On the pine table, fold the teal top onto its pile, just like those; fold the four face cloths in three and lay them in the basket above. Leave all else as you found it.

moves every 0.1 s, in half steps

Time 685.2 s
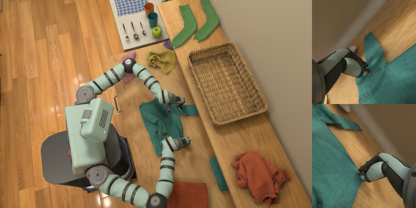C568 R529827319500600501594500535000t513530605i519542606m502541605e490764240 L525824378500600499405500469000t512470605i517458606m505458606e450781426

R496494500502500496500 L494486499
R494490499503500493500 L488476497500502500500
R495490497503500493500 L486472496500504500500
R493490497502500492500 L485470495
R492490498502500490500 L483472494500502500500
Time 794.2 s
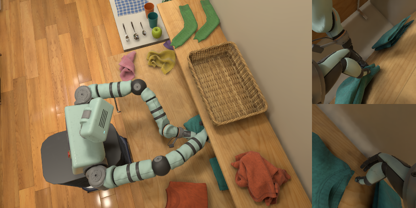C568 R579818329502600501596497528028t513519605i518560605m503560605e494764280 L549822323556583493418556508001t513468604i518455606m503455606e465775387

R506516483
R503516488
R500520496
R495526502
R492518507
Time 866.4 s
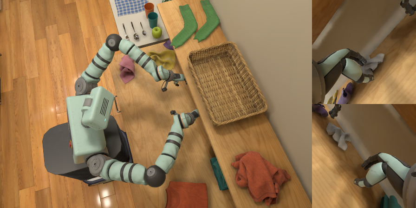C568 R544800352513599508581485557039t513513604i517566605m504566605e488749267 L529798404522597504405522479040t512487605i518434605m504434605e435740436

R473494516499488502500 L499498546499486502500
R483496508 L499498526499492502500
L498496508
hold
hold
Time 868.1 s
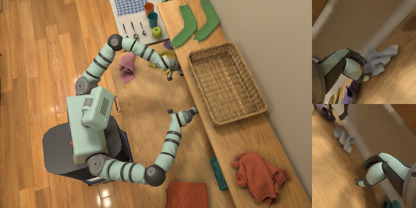C568 R541800354511599508578486561039t513513604i517566605m504566605e488749268 L535802421519598504404520478031t513480604i518438605m504436605e436748441

L530522549499508502500t500506501m500501501
L530524549499510502500
L530528549501512503500
L531530552500512504500
L534534551499512506500
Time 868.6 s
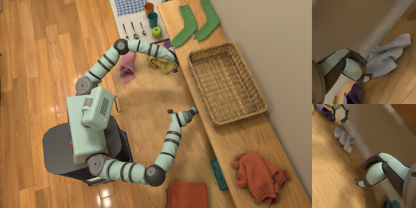C568 R540800354511599508578486561039t513513604i517566605m504566605e488749268 L545811436515599501402515489033t513483604i518438605m504438606e442760442

L534538551499514506500
L527538541502512505500
L517538530503508503500
L507534514502504501500
L498530504
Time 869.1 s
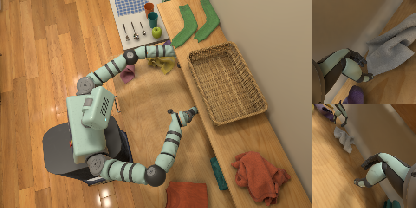C568 R541800354511599508578486561039t513513604i517566605m504566605e488749268 L553822446510599500401510498033t513484604i518438605m504438606e452776436

R496496498 L496524500
L496522498
L495516497
L495514497
L495510497
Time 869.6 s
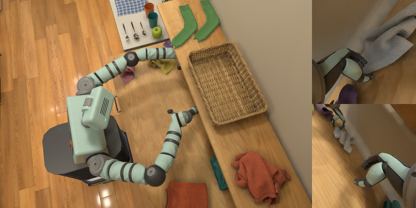C568 R540800354511599508578486561039t513513604i517566605m504566605e488749268 L553828447511599500401511498033t513484604i518438605m504438606e452780436

L495506496
hold
hold
hold
L496502498499500497500t501495500i500504500m500506499
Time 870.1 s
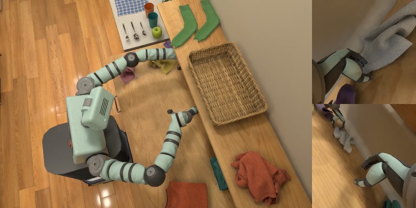C568 R540800354511599508578486561039t513513604i517566605m504566605e488749268 L553829447511599500401511497032t512483604i518438605m504438606e453781435

L499502497500500496500
L501504498502500492500i500504500m500505500
L502504496500502491500t500496500i500504500m500504500
L501506498501500489500t500496500i500504500m500504500
L503506499501500487500t501496500i500504500m500505500
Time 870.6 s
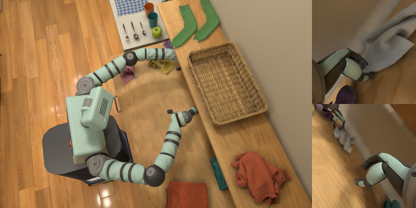C568 R540799354511599508578486561039t513513604i517566605m504566605e488749268 L554829447517599500401517498022t512480604i518444605m504446605e451781438

L503508499500500485500t500496500i500504500m500505500e493502510
L503508499499500482500t500495500i500504500m500505500
L502510501501500483500i500504500m500505500
L503510499501500483500t500496500i500504500m500505500
L503510499500500485500i500505500m500505500
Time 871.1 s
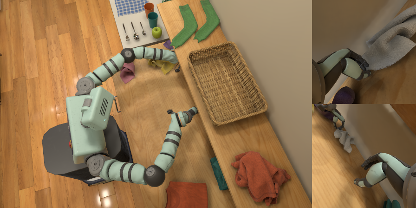C568 R540800354511599508578486561039t513513604i517566605m504566605e488749268 L555829447531595501405531498008t512473604i518450605m504453605e448779442

L501510498501502489500t500498501i500505500m500505500
L499508497501502494500t500499501i500505500m500505500
Lt500499501i500506500m500506500
Lt500498501i500507499
Lt500497501i500508498
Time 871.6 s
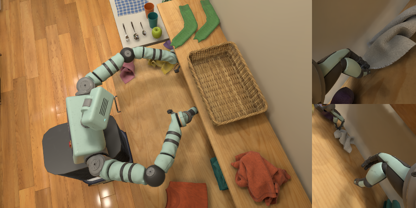C568 R540799354511599508578486561039t513513604i517566605m504566605e488749268 L556829447536593500407536498000t513468604i518455606m503459606e447779443

L499508497t500499500i499506498
Lt501493497i499507497m500505497
Lt502483493i498512494m501508496
Lt503477489i498515492m501510494
hold
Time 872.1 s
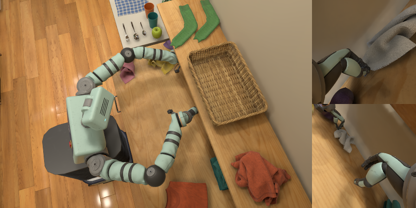C568 R540800354511599508578486561039t513513604i517566605m504566605e488749268 L556829447536593501407536498000t511465603i517463604m505462605e447780443

hold
L495500497
L492492498
L490484498500498500500
L489478495
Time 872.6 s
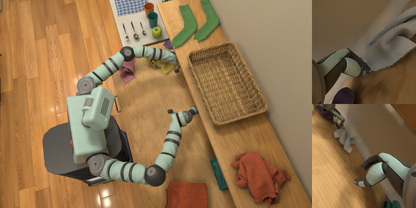C568 R541800354511599508578486561039t513513604i517566605m504566605e488749268 L555828447536593501407536498000t510463603i517463603m504461605e446777444

L488472492
L488472492
L491474491
L493478492
L492478494i499511494m500505495
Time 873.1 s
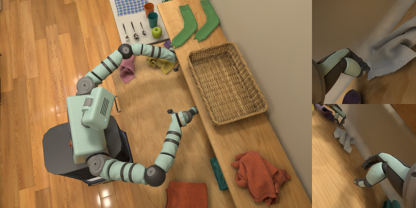C568 R540800354511599508578486561039t513513604i517566605m504566605e488749268 L554821446536593501407536498000t510463603i517463603m504461605e444772444

L491480496
Lt505481491i499511494
L495494496t504489495i500506497m501503498
Lt503498499i501501500m501500500
Lt502503500i501497501m501499500
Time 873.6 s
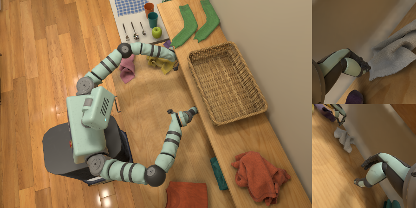C568 R540800354511599508578486561039t513513604i517566605m504566605e488749268 L553820445536593501407536498000t511462602i520461604m502459605e443771445

hold
Lt501502500
L494496495
L494496493t501500500
hold
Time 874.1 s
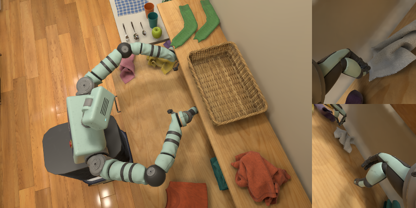C568 R540800354511599508578486561039t513513604i517566605m504566605e488749268 L553819445536593501407536498000t510465602i519462604m503459605e443770445

L495498496
Lt501500500i501497501m500501500
hold
L495496496499500502500t500503501i501495502m500498501
L496496494500498504500t500512502i502486504m499489502
L497496492499496506500t500523502i502475503m500478502
